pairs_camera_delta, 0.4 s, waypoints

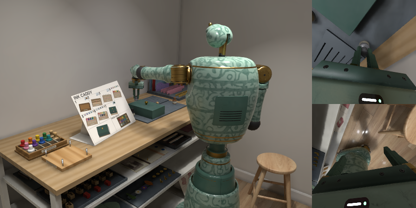R 548 226 2099, -2 95 32, 99 -2 10, 110. L -152 -54 2182, -2 94 33, -99 -7 14, 17. Base. Camera 1573, 2 -95 -32

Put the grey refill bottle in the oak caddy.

R: position x=+0 y=+0 z=+0 | L: position x=-77 y=-70 z=-120 rotation rx=+0.7 ry=+0.1 rz=-0.2 grip=-17 | base forward=+0 left=+0 turn_left=+0.0
